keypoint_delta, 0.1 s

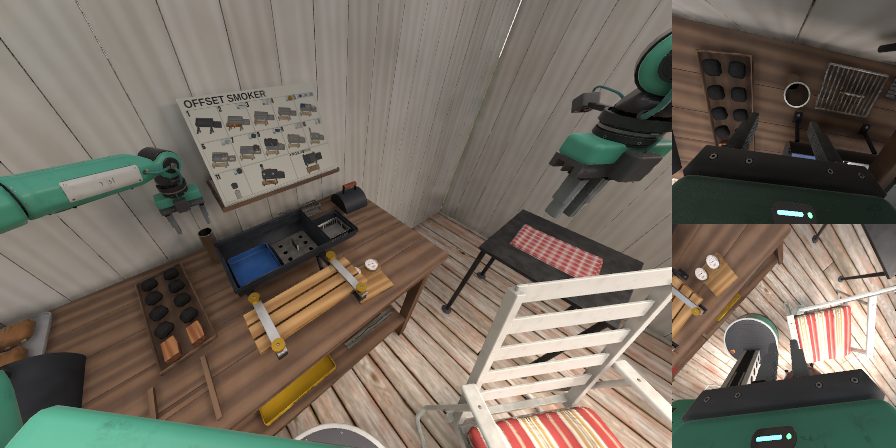R 388 232 305, 1 100 0, 100 -1 7, 18. L -453 469 534, 0 100 -1, 80 1 60, 72. Base. Head 6 41. Camera 676, 0 66 75, 100 0 0

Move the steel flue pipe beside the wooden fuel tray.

R500500500 L493521528500501503500501502 E500500
